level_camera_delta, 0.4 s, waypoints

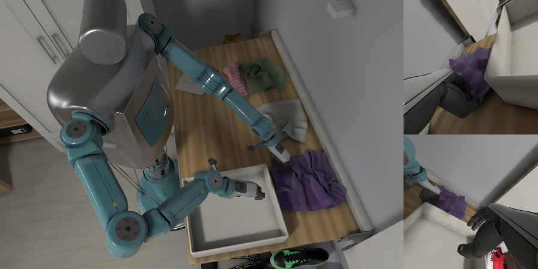R 64 952 347, 11 99 8, 99 -10 -9, 48, tips 15 16 124, 21 78 125, 4 78 125. L 221 1120 537, 0 100 -6, -82 3 56, 9, tips 17 -39 120, 20 -61 123, 4 -66 123. Base. Camera 1915, -9 84 54, 99 11 0

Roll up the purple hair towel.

R500501501500500500501t500500500i500500500m500500500 L500504500501500501497t499500501i500502501m500503500 B500500500
